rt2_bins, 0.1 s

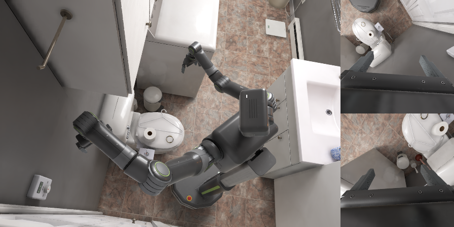R 642 -234 1099, 0 0 -100, 0 100 0, 110. L 397 566 1508, 0 1 -100, -1 100 1, 110. Camera 44 569 2459, 27 -31 -91, -61 -78 9

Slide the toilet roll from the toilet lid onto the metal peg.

0 128 128 128 128 128 128 0 130 132 124 134 125 129 0
